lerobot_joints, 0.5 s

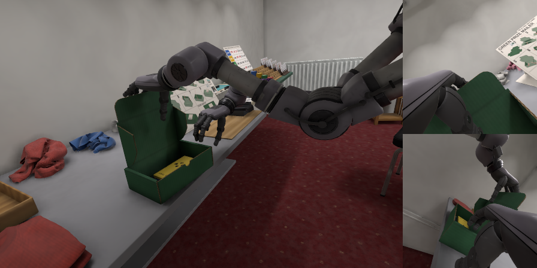R joints 37 -12 72 48 -74 -60, 650 25 849, 20 47 -86, 35 78 51, 71, tips 15 4 124, 24 89 125, 5 90 125, -11 40 66, -27 38 60. L joints 49 -10 72 9 -55 -15, 784 125 999, 49 -17 -85, -81 27 -52, 96, tips 15 12 123, 26 -102 125, 5 -107 125, -16 -107 121, -40 -103 103. Torso joints 366. Base. Camera 367 690 1150, 39 -85 -36, -92 -38 -11
{"right_j1.pos": 37.1, "right_j2.pos": -12.3, "right_j3.pos": 72.1, "right_j4.pos": 48.1, "right_j5.pos": -73.6, "right_j6.pos": -59.9, "right_grip.pos": 74, "right_thumb_x.pos": 15.1, "right_thumb_y.pos": 3.7, "right_thumb_z.pos": 124.1, "right_index_x.pos": 24.4, "right_index_y.pos": 89.3, "right_index_z.pos": 125.1, "right_middle_x.pos": 5.0, "right_middle_y.pos": 89.7, "right_middle_z.pos": 124.9, "right_ring_x.pos": -11.3, "right_ring_y.pos": 39.9, "right_ring_z.pos": 65.9, "right_little_x.pos": -27.1, "right_little_y.pos": 37.7, "right_little_z.pos": 59.6, "left_j1.pos": 49.3, "left_j2.pos": -10.2, "left_j3.pos": 72.0, "left_j4.pos": 9.1, "left_j5.pos": -54.9, "left_j6.pos": -15.1, "left_grip.pos": 100, "left_thumb_x.pos": 14.7, "left_thumb_y.pos": 11.7, "left_thumb_z.pos": 123.1, "left_index_x.pos": 25.6, "left_index_y.pos": -102.3, "left_index_z.pos": 125.5, "left_middle_x.pos": 5.0, "left_middle_y.pos": -106.5, "left_middle_z.pos": 125.0, "left_ring_x.pos": -16.2, "left_ring_y.pos": -106.6, "left_ring_z.pos": 121.3, "left_little_x.pos": -39.9, "left_little_y.pos": -102.7, "left_little_z.pos": 102.8, "t1.pos": 366.1, "forward.pos": 0.0, "left.pos": 0.0, "turn_left.pos": 0.0}

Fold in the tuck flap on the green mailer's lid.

{"right_j1.pos": 36.7, "right_j2.pos": -12.1, "right_j3.pos": 69.9, "right_j4.pos": 48.8, "right_j5.pos": -71.8, "right_j6.pos": -62.1, "right_grip.pos": 73, "right_thumb_x.pos": 15.0, "right_thumb_y.pos": 4.0, "right_thumb_z.pos": 124.2, "right_index_x.pos": 24.2, "right_index_y.pos": 89.6, "right_index_z.pos": 125.0, "right_middle_x.pos": 5.0, "right_middle_y.pos": 89.5, "right_middle_z.pos": 124.9, "right_ring_x.pos": -11.3, "right_ring_y.pos": 39.9, "right_ring_z.pos": 66.0, "right_little_x.pos": -27.1, "right_little_y.pos": 37.7, "right_little_z.pos": 58.9, "left_j1.pos": 48.4, "left_j2.pos": -10.1, "left_j3.pos": 71.1, "left_j4.pos": 9.3, "left_j5.pos": -52.9, "left_j6.pos": -15.8, "left_grip.pos": 100, "left_thumb_x.pos": 14.7, "left_thumb_y.pos": 12.1, "left_thumb_z.pos": 123.8, "left_index_x.pos": 25.7, "left_index_y.pos": -105.1, "left_index_z.pos": 124.9, "left_middle_x.pos": 5.0, "left_middle_y.pos": -105.7, "left_middle_z.pos": 125.7, "left_ring_x.pos": -16.1, "left_ring_y.pos": -106.8, "left_ring_z.pos": 121.2, "left_little_x.pos": -40.1, "left_little_y.pos": -102.7, "left_little_z.pos": 102.8, "t1.pos": 366.0, "forward.pos": 0.0, "left.pos": -0.1, "turn_left.pos": 0.0}
